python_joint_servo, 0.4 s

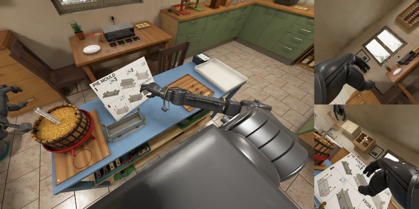R joints 3 60 -28 121 -3 -13 56, 498 -191 245, 58 34 -74, 64 37 67, 33, tips 12 16 104, 20 62 105, 5 62 106, -8 33 55, -18 33 50. L joints 77 74 -89 121 -19 -38 103, 590 259 404, 78 -13 -62, -61 11 -79, 32, tips 13 -17 105, 20 -62 106, 5 -61 105, -8 -34 55, -18 -33 50. Torso joints 850. Base. Head -31 55. Camera 115 -38 710, 49 -30 -82, -52 -85 0
right.servo_j([0.046, 1.044, -0.493, 2.113, -0.058, -0.222, 0.980])
right.gripper.move(0.033)
right.move_thumb(0.012, 0.016, 0.104)
right.move_index(0.020, 0.062, 0.105)
right.move_middle(0.005, 0.062, 0.106)
right.move_ring(-0.008, 0.033, 0.055)
right.move_little(-0.018, 0.033, 0.050)
left.servo_j([1.338, 1.294, -1.559, 2.109, -0.332, -0.666, 1.790])
left.gripper.move(0.032)
left.move_thumb(0.013, -0.017, 0.105)
left.move_index(0.020, -0.062, 0.106)
left.move_middle(0.005, -0.061, 0.105)
left.move_ring(-0.008, -0.034, 0.055)
left.move_little(-0.018, -0.033, 0.050)
torso.move(0.850)
base.move(0.000, 0.000, 0.000)
head.move(-0.549, 0.953)

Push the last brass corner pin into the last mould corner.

right.servo_j([-0.164, 0.975, -0.208, 2.031, -0.133, -0.075, 1.005])
right.move_thumb(0.012, 0.017, 0.104)
right.move_ring(-0.008, 0.033, 0.054)
right.move_little(-0.017, 0.033, 0.050)
left.servo_j([1.338, 1.293, -1.560, 2.108, -0.331, -0.667, 1.789])
left.move_index(0.019, -0.063, 0.105)
left.move_little(-0.017, -0.033, 0.050)
head.move(-0.547, 0.954)
